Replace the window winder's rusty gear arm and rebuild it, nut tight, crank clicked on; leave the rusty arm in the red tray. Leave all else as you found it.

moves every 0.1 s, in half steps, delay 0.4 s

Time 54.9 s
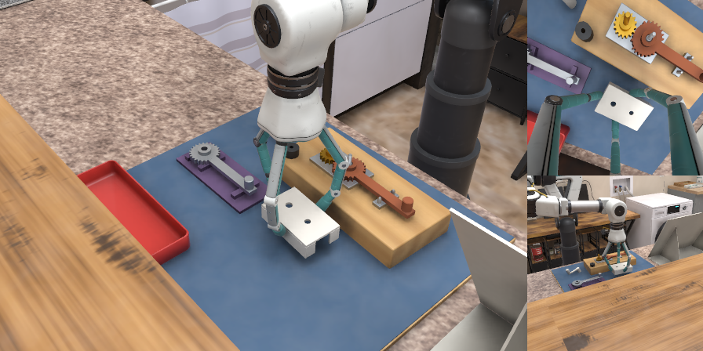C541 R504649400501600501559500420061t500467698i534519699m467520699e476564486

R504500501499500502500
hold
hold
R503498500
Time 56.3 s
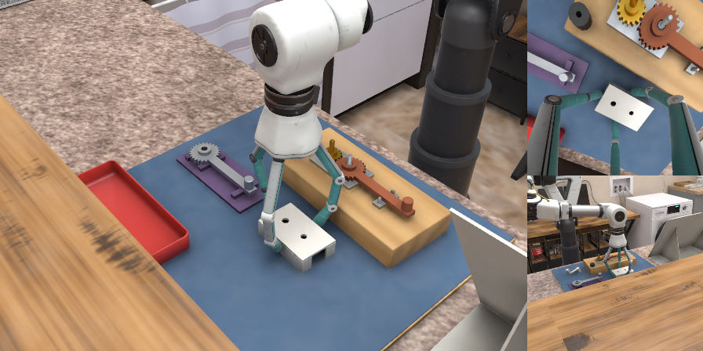C541 R504652400500600499561500421067t500464699i537521700m464521700e476565487

R554440519500578500500t500499500
R570446527500604500500
R581454530501620498500
R584464532501628498500e507506491
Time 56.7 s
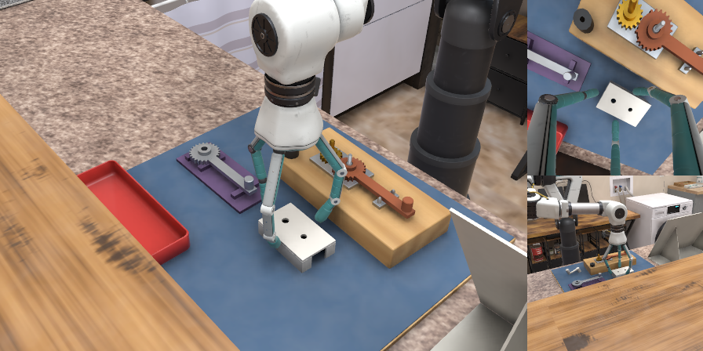C541 R505647400500600499558499418077t500456699i540523700m461523700e475562487

R585468531501630498500
R585474531500630500500
R579480529500618500500
R564488525500598500500
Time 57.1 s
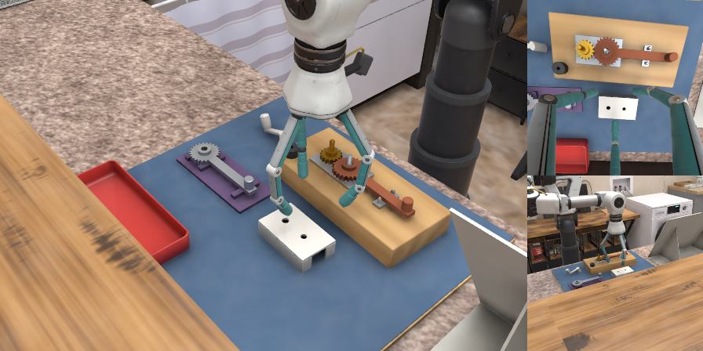C541 R516638405500600499502499400077t500456699i539522700m461523700e475562487

R545494517501568498500
hold
hold
hold
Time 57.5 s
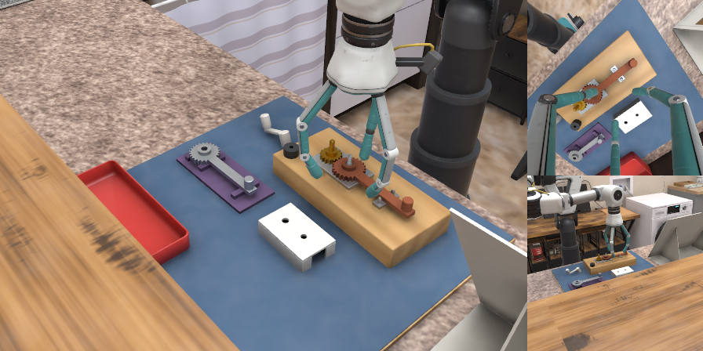C541 R529634410499600499436499423077t500456699i539522700m461523700e477565485

hold
Rt500508500i491496500m508495500
Ri493497501m506496501
Rt500507501i493496501m506496501
